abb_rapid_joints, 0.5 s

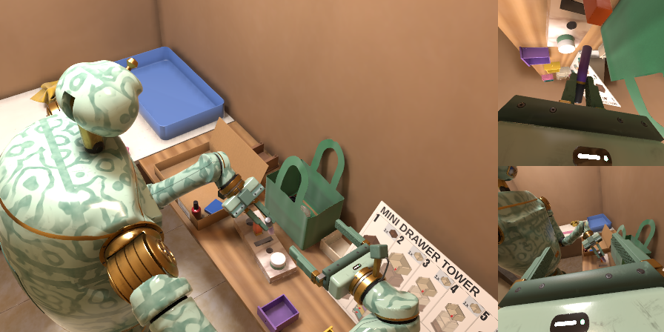R joints 32 64 -8 94 -63 110 -106, 402 -307 382, -11 99 -7, 99 11 0, 110. L joints 14 -5 -27 116 54 -92 -26, 439 -61 145, 40 -71 -58, 91 23 35, 17. Torso joints 348. Base. Camera -27 -767 1180, 36 62 -70, 88 -48 2
T_ROB_R: MoveAbsJ [31.6,64.0,-8.0,93.7,-63.1,109.8,-106.2], vmax, fine, tool0;
T_ROB_R: g_MoveTo 110.0;
T_ROB_L: MoveAbsJ [14.4,-4.9,-26.9,115.7,54.1,-91.8,-25.7], vmax, fine, tool0;
T_ROB_L: g_MoveTo 17.4;
Set_torso [347.6];
Set_base [0.0,0.0,0.0];

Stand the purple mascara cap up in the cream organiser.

T_ROB_R: MoveAbsJ [31.6,64.0,-8.0,93.7,-63.0,109.8,-106.2], vmax, fine, tool0;
T_ROB_L: MoveAbsJ [9.8,-4.6,-24.4,109.2,55.6,-78.0,-17.3], vmax, fine, tool0;
T_ROB_L: g_MoveTo 10.2;
